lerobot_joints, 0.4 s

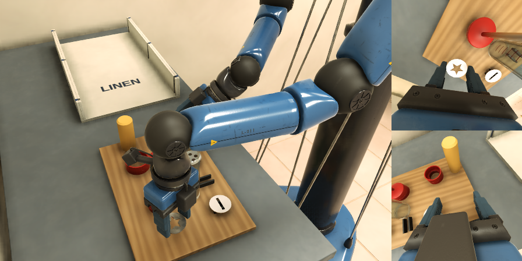R joints -39 -19 103 -46 -60 71, 419 -118 65, 73 -21 -65, -28 -96 0, 78. L joints -9 21 72 0 -93 119, 559 144 70, 0 0 -100, -94 -35 0, 48. Torso joints 795. Base. Camera 715 517 642, -37 -67 -65, -88 48 1
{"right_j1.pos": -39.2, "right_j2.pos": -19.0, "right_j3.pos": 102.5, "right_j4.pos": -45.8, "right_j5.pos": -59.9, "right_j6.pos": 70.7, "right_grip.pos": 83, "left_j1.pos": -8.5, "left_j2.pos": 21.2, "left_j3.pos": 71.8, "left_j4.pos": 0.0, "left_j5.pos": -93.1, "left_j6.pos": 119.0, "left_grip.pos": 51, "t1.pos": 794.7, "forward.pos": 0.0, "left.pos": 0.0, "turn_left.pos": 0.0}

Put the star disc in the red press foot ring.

{"right_j1.pos": -39.2, "right_j2.pos": -19.0, "right_j3.pos": 102.5, "right_j4.pos": -45.9, "right_j5.pos": -59.8, "right_j6.pos": 70.8, "right_grip.pos": 83, "left_j1.pos": -11.6, "left_j2.pos": 34.2, "left_j3.pos": 57.0, "left_j4.pos": 0.0, "left_j5.pos": -91.3, "left_j6.pos": 110.0, "left_grip.pos": 45, "t1.pos": 794.7, "forward.pos": 0.0, "left.pos": 0.0, "turn_left.pos": 0.0}
